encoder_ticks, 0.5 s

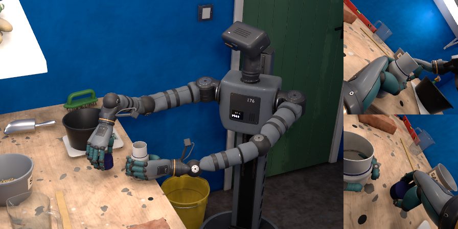R joints 76 50 -37 62 61 -83 -3, 576 -388 926, 0 0 -100, 100 4 0, 46, tips 14 17 124, 22 79 125, 4 78 125, -12 70 121, -27 72 109. L joints 76 -11 -93 42 49 19 116, 540 -292 948, -19 -98 1, -97 19 -13, 25, tips 17 -30 121, 21 -72 123, 4 -69 122, -12 -78 122, -27 -90 109. Torso joints 595. Camera 1789 399 1868, -81 -35 -47, -39 92 0
2907,2615,1625,2752,2737,1105,2016,46,14,17,124,22,79,125,4,78,125,-12,70,121,-27,72,109,2910,1921,988,2528,2604,2259,3364,25,17,-30,121,21,-72,123,4,-69,122,-12,-78,122,-27,-90,109,595

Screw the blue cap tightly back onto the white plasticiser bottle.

3060,2542,1633,2655,2805,973,1825,32,20,65,104,20,48,116,5,58,119,-12,70,121,-27,72,109,2909,1917,986,2523,2603,2262,3366,10,16,-58,111,21,-58,121,4,-68,122,-12,-78,122,-26,-88,110,595
